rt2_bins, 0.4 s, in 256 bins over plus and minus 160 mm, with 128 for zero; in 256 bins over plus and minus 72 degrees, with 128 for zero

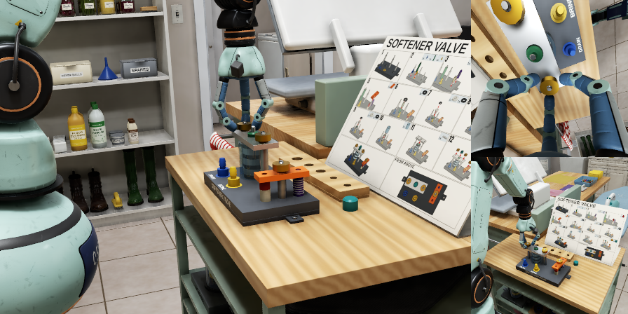R 376 145 120, 0 0 -100, -69 72 0, 35, tips 0 -25 146, 22 13 146, -23 13 146. Base. Camera 174 -890 340, 16 95 -26, 98 -19 -5

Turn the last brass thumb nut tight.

0 128 128 128 128 128 143 192 128 128 128 128 128 128 128 128 128 128 128 128
